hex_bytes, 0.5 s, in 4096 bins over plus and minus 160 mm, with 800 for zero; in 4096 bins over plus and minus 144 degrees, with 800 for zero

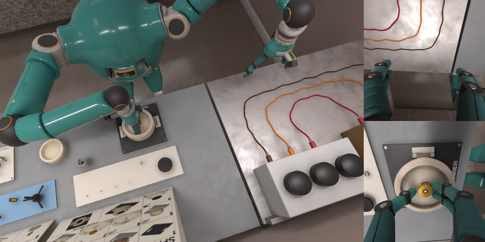R -199 772 294, 2 100 5, -31 -4 95, 31, tips 0 -25 146, 12 23 146, -12 23 147. L 284 633 443, 0 100 0, -96 0 -30, 126, tips 0 75 145, 12 -74 147, -12 -74 147. Base. Camera 840, -3 93 36, 100 3 0

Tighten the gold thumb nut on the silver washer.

7EB81580B7E582947FC26800800800800800800800800800800800800800800800000800800800800800800800800800800800800
